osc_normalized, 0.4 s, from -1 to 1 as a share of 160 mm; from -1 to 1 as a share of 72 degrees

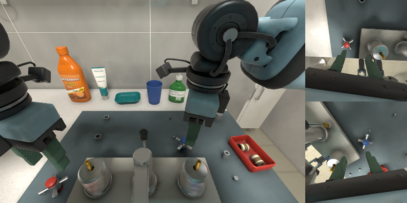R 425 -92 131, -1 1 -100, 94 -33 -1, 50. L 348 196 138, 0 -1 -100, -17 -99 0, 50. Base. Camera 221 0 361, 82 0 -58, 0 -100 0

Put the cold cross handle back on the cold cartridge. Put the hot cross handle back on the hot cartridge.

[0.219, -0.017, -0.233, 0.000, -0.004, 0.213, 0.08, 0.001, 0.193, -0.272, 0.000, 0.000, 0.000, 0.09, 0.000, 0.000, 0.000]
